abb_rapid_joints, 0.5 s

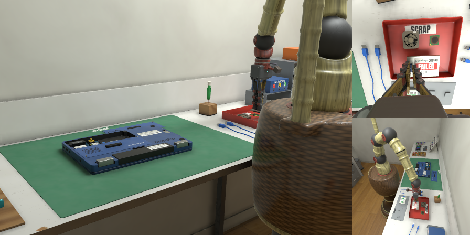R joints 34 17 43 89 0 32 -34, 474 -295 77, -1 0 -100, 2 -100 0, 5. Torso joints 263. Base. Camera -498 965 448, 74 -61 -27, -63 -78 2
MoveAbsJ [33.6,16.5,42.5,89.2,-0.3,31.8,-34.4], vmax, fine, tool0;
g_MoveTo 4.9;
Set_torso [263.2];
Set_base [0.0,0.0,0.0];

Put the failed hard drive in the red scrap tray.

MoveAbsJ [33.4,16.3,42.6,89.4,-0.4,31.7,-34.1], vmax, fine, tool0;
g_MoveTo 0.4;
Set_base [0.2,0.1,0.0];
